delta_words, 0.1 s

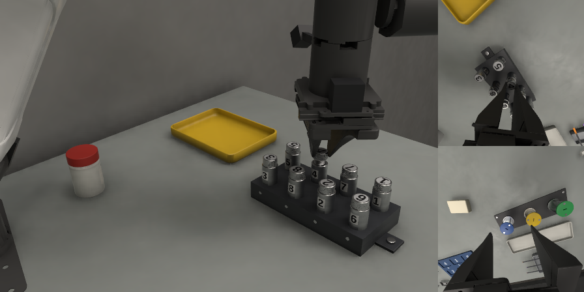R 312 201 54, -3 100 -6, -53 4 85, 75. L 113 257 470, -2 100 -1, 100 2 -2, 17. Camera 328, -2 47 88, 100 4 0

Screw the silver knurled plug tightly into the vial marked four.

R right 0 L right 0 cw 6 close 2
